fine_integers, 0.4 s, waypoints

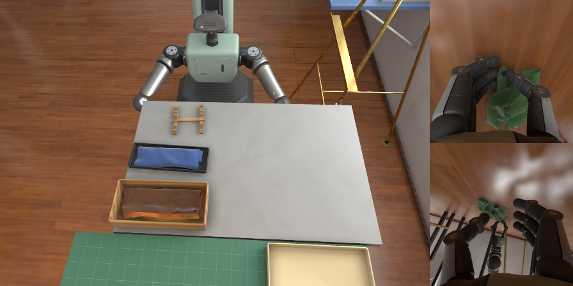R 587 -19 93, 24 62 -75, -95 0 -31, 40, tips 0 -30 145, 23 28 146, 0 28 147, -23 28 147. L 637 347 20, 12 -3 -99, 99 -1 12, 12, tips 0 16 145, 23 -13 147, 0 -13 147, -23 -13 147. Base. Camera 1513 134 1870, -54 -6 -84, -5 100 -4
58749,-1918,9271,-18181,16273,3294,4037,0,-2983,14452,2303,2810,14634,0,2824,14665,-2303,2803,14663,63714,34666,2046,21669,21315,992,1177,0,1637,14467,2303,-1332,14671,0,-1310,14654,-2303,-1347,14653,0,0,0

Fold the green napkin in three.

58749,-1927,9272,-18172,16268,3304,4089,0,-3041,14450,2303,2789,14636,0,2846,14666,-2303,2785,14666,63741,34671,2028,21664,21314,994,0,0,1029,14468,2303,-550,14678,0,-532,14663,-2303,-565,14661,6,19,-2
